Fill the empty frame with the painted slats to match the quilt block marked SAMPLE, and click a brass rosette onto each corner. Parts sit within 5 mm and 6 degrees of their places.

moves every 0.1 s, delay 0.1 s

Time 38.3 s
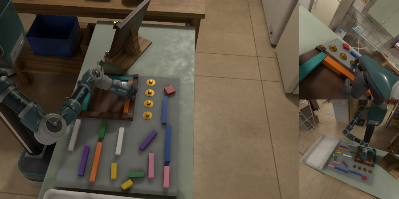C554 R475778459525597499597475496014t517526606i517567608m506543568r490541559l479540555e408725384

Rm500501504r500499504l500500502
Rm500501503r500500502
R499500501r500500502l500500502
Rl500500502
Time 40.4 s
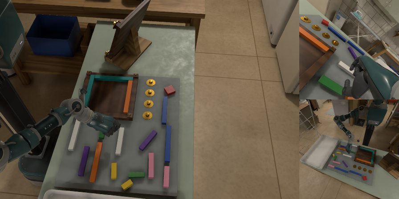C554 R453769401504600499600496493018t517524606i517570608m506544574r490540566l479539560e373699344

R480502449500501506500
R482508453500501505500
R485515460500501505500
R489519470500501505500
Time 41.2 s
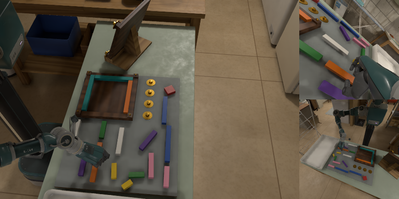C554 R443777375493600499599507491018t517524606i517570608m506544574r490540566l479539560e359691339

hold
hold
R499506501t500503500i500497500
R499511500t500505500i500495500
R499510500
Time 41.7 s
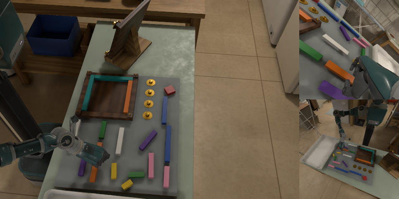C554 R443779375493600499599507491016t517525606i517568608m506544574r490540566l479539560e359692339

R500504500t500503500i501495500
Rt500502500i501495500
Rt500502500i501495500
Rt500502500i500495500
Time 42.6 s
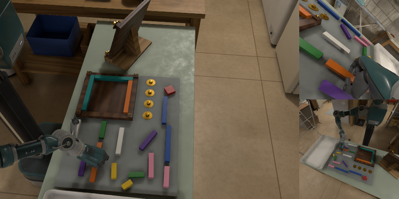C554 R444781375493600499599507491008t518530607i519562608m506544572r490540563l479539557e360693339

Rm500500497r500500497
R499492501m500500497l500500498
R499480501t501508496m500500497r500500497l500500498
R500473504499497500500
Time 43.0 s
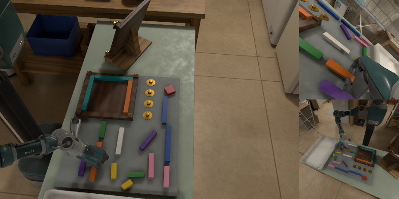C554 R444777375493600499599507491008t517530607i518562608m506544568r490540560l479539554e359691339

R500475512500491500500m500500497r500501497l500501498
R500480520500486500500
R501481527501482500500m500500497l500501498
R501485531501480500500
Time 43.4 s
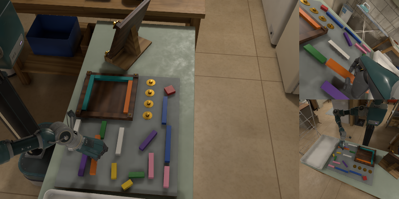C554 R444768383493600498599507512008t518530607i518562608m507544564r490541557l479540552e358689338

R501489532501480500500t500509495m500501498r499501499l500501499
R500495532501480501500e514500502
R500497532501480501500
R500499532500480500500r500502499
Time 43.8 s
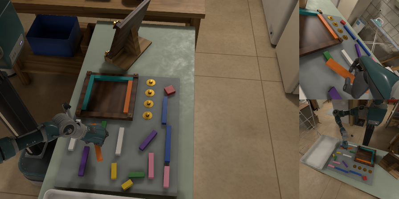C554 R445766394493600497593507536009t518530607i518562608m507545563r490541557l478541551e364690339

R500500532501480500500
R500500532501480501500
R501499532501480501500
R501499532500480501500
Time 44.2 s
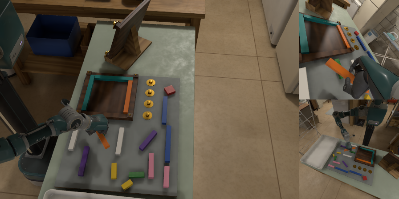C554 R445766407493600496579508560009t518530607i518562608m506545563r490543556l478541551e372692342

R500499532500480501500
R500500531501481501500
R500499532501481501500
R500499532501480501500
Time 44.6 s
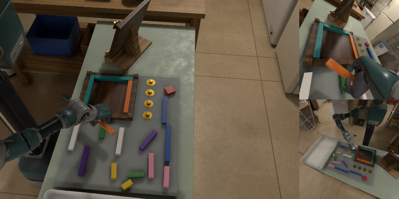C554 R446766419493600495560508580009t518530607i518562608m506545563r490543556l478541551e381695346

R501499532500480500500e527505515
R501501531500480500500e527504516
R500503531500480501500
R500505530501481501500
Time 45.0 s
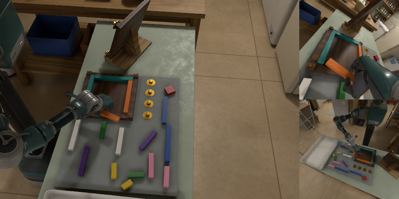C554 R447767433493600493532509594009t518530607i518562608m506545563r490543556l478541551e392697352

R500505528501482501500
R500505523500484501500
R500504517500486500500
R500503510500490500500
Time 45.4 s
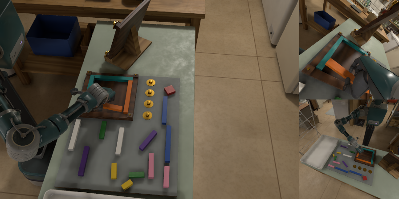C554 R447769441494599492513509599009t518530607i518562608m506545563r490543556l478541551e401701359

R499501505
hold
hold
hold
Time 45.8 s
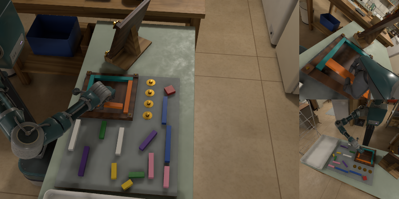C554 R447769442494600492508508599009t518530607i518562608m506545563r490543556l478541551e402701360

R500507500499498501500
R501512500499496502500
R502511500
R502506501
R500508499499500497500
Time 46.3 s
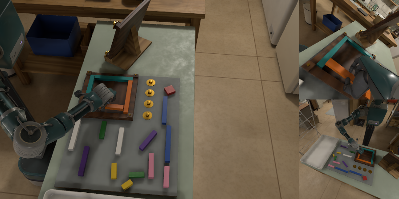C554 R448773441493599491505509599009t518530607i518562608m506545563r490543556l478541551e403703362

R498513497499500494500
R497511494t499509495
R498506493
R499501496
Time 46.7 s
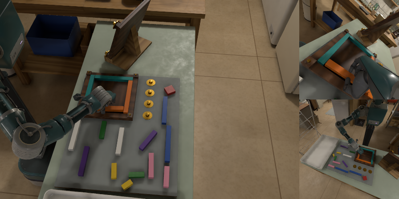C554 R448777439498599490505510599008t518530607i518562608m506545563r490543556l478541551e400704361

R499500499
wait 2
Rt499505498i501495498
R499500501t501500500i500499500
Rt500499500i500501500
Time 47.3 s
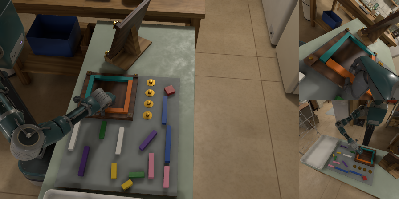C554 R448778439498599490505510599009t518530607i518562608m506545563r490543556l478541551e400704360

Rt500498500i500502500
Rt500497500i500503500
Rt499496500i499503500
Rt499498500i499504500m500499505r500498504l500499502
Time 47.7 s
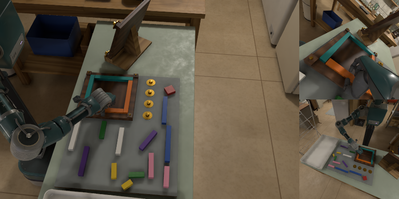C554 R448778439498599490505510599013t518527607i518565608m506545563r490543556l478541551e400704360

Rt499500499m500499506r500499503l500498505
Ri500501499m500500506r500498507l500499504
Rm500500506
Rm500499505r500500504l501500502
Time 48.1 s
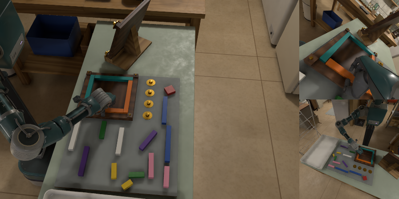C554 R448778439498599490505510599014t517527606i517567608m507544570r490541563l478540556e400704360

R499500502m500499504r500500502e502497500
Rr500500502l500500502
Rl500500502
Rr500500502
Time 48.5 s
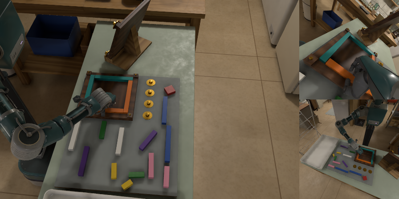C554 R448778439498599490505510599013t517527606i517567607m507543574r490541565l478540558e401704360

hold
Rl500500501
R500499501t500497500i500503500
R499493501
R501487500500501500500t500498500
R508483495500506500500
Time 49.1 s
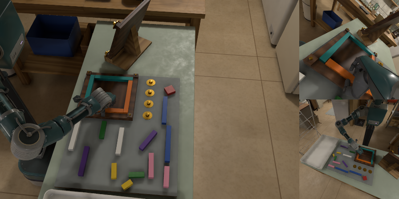C554 R448776439498599490505510599017t517524606i517569608m506543574r490541566l478540559e401703360

R518484490501513499500
R526487485501518499500
R531490482501520499500
R533493482501520499500
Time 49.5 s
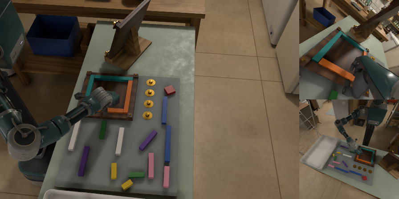C554 R456770434497600492524509597017t517524606i517570608m506543574r490541566l478540559e399700358

R533497482501520499500
R533499482501520499500e503496501
R533500481501520499500
R533499481500521499500
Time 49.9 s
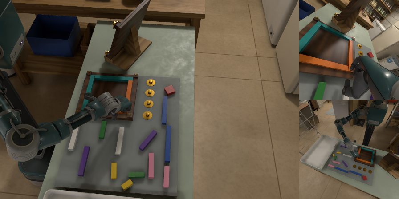C554 R469769426496600495550507587017t517524606i517570608m506543574r490541566l478540559e400699358

R533500481500521499500
R533499482500520498500
R533499481500520498500
R533499482500520498500
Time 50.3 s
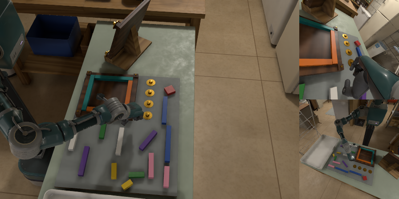C554 R483769418496600497572505569017t517524606i517570608m506543574r490541566l478540559e402699360

R533499482500520498500
R532499482500520498500e511498510
R532499482500521498500e513498512
R533499481500521498500e513499514
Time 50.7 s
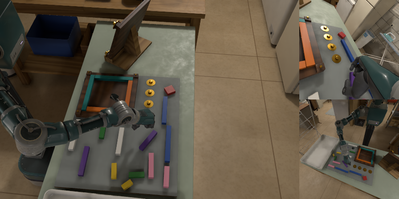C554 R497769410497600499589503546017t517524606i517570608m506543574r490541566l478540559e407699364

R532500482500520498500e514502516
R533502482500520498500e517503520
R532506482499520498500
R529511483499519498500
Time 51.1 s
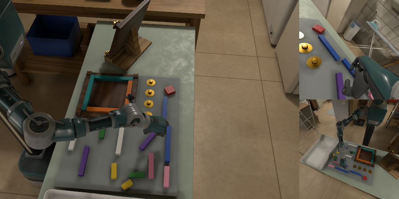C554 R510770402499600500598501519017t517524606i517570608m506543574r490541566l478540559e413700371

R525515486499518498500
R519517490499516498500
R513515493499513499500
R505509497
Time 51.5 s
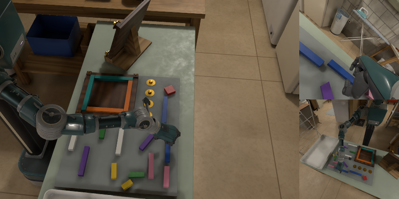C554 R520776396500600500600500495017t517524606i517570608m506543574r490541566l478540559e418703381

R501502500500503499500
hold
hold
hold
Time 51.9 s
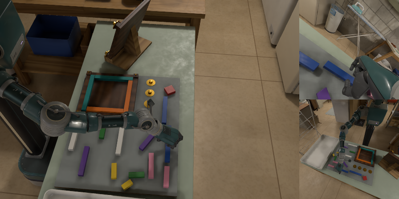C554 R521777395501600500600499491017t517524606i517570608m506543574r490541566l478540559e419704382

hold
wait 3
R497505502499500500500t500505500i500495500
R497509502
R497509502i500495500
